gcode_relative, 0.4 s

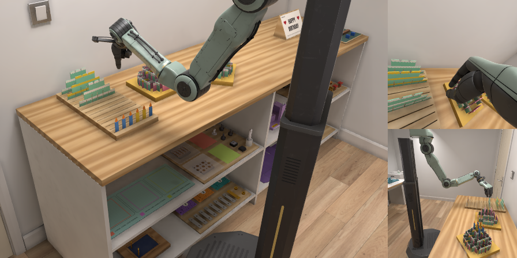R 686 -251 180, 15 -11 -98, 39 -91 16, 0, tips 19 43 148, 22 70 150, 8 52 89, -13 48 80. Base. Camera -168 1098 914, 29 -78 -56, -93 -37 4

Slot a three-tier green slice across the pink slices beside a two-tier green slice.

G91 G1 X30.2 Y32.4 Z-1.4 A-1.0 B2.3 C16.6 S0.3
